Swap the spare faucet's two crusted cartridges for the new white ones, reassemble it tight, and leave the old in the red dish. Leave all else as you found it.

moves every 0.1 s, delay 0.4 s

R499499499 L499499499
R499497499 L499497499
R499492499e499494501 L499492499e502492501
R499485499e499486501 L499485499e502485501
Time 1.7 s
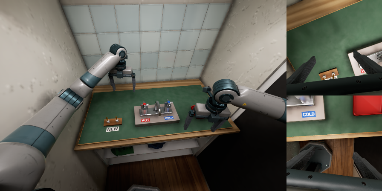C545 R574634323500600500600500490128e649576284 L468628393500600500600500490128e415592335

R499477499e499478501 L499476499e502477501
R499470498e499473502 L499470498e502472501
R499466499e499471502 L499466498e502469502
R499466499e499471502 L500466499e502469502
R499470499e499473502 L499470499e502471501
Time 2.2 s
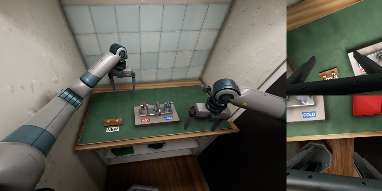C545 R574633323500600500600500490128e649575284 L468628393500600500600500490128e415592335

R500472499e499473501 L499472499e502472501
R500473499e499474501 L499473499e502473500
R500473499e499474501 L499473499e502472501
R499473499e499474501 L499473499e502473501
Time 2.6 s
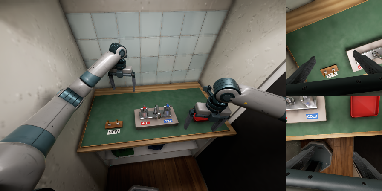C545 R574632323500600500600500490128e649575285 L468626393500600500600500490128e415591335

R499472499e499474501 L500472499e502473501
R499472499e499474501 L499473499e502473501
R499472499e499474501 L500472498e502473501
R499473499e499475501 L499473498e502473500
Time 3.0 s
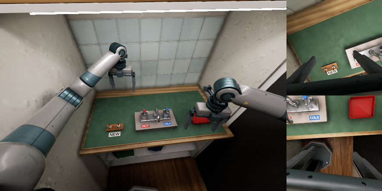C545 R574632323500600500600500490128e649574284 L468626393500600500600500490128e415590335

R499477499e499476500 L499477498e501474499
R499484499e499482500 L499484499e501480499
hold
hold
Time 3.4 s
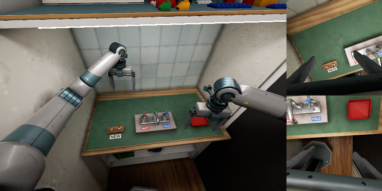C545 R574632323500600500600500490128e649574284 L468626393500600500600500490128e415590335

R499498499
hold
hold
hold
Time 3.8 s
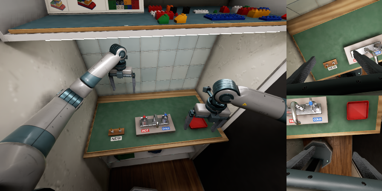C545 R574634323500600500600500490128e649576284 L468628393500600500600500490128e415592335

R499502510501500500460 L507507496501509500460e499495502
R498507523501500500460 L516519494501519500460e496491502
R496513540500500500460 L527533491500529500460e498488504
R495517552500500500471 L534543490500535499471e504492504
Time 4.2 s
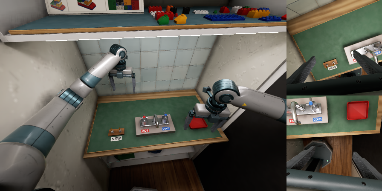C545 R574634323500600500600500490128e649576284 L468628393500600500600500490128e415592335

R495519559 L539550488500539499500e514503503
R495520563 L540551487500540499500e521511501
R495520563 L536545487500537499500
R495520563 L528535490500532500500
